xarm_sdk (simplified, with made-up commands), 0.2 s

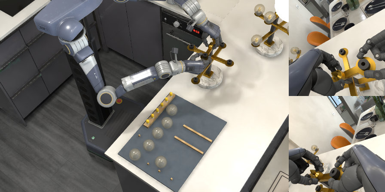R 618 99 255, 8 97 -25, 100 -8 0, 17, tips 15 24 124, 15 69 126, 6 43 74, -10 41 66, -22 40 59. L 616 173 261, 0 0 -100, -99 -12 0, 20, tips 16 -31 123, 23 -65 125, 6 -66 124, -10 -40 63, -21 -40 57. Base. Camera 1045 -1074 1614, -34 49 -80, 87 48 -8
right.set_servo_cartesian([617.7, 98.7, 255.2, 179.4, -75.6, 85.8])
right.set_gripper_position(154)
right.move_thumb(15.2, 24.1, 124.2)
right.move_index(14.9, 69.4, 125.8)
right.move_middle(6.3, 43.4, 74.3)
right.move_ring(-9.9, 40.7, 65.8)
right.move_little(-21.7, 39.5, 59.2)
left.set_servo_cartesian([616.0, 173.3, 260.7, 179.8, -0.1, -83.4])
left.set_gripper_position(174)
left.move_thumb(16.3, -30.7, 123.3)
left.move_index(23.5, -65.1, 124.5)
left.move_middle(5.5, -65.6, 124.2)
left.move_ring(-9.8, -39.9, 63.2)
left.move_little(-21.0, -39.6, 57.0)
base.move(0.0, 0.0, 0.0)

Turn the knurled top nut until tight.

right.set_servo_cartesian([618.1, 99.4, 254.9, 179.6, -75.6, 85.7])
right.set_gripper_position(152)
right.move_thumb(15.3, 24.0, 124.1)
right.move_index(14.7, 69.0, 125.7)
right.move_middle(6.2, 43.6, 74.6)
right.move_ring(-10.0, 40.8, 65.7)
right.move_little(-21.5, 39.5, 59.2)
left.set_servo_cartesian([617.4, 175.4, 260.9, 179.8, -0.2, -110.4])
left.set_gripper_position(41)
left.move_thumb(16.3, -43.7, 119.3)
left.move_index(22.5, -58.1, 122.5)
left.move_middle(5.5, -59.6, 122.2)
left.move_ring(-9.8, -39.9, 60.2)
left.move_little(-20.1, -39.5, 55.0)
base.move(0.0, 0.1, 0.0)
